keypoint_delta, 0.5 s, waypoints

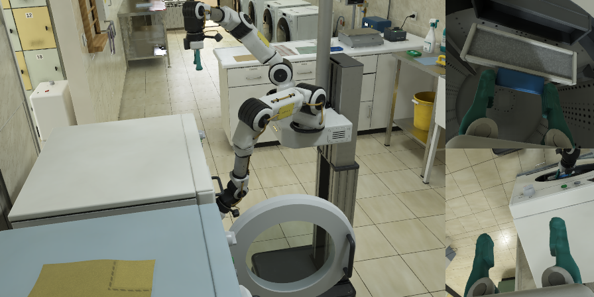R -116 418 1546, 0 100 0, 16 0 -99, 72. L -120 965 1291, -68 73 -11, 16 0 -99, 59. Camera 1798, -2 45 89, 100 5 0

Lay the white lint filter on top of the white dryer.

R501500500499499500499500500 L582351415546543545500498489
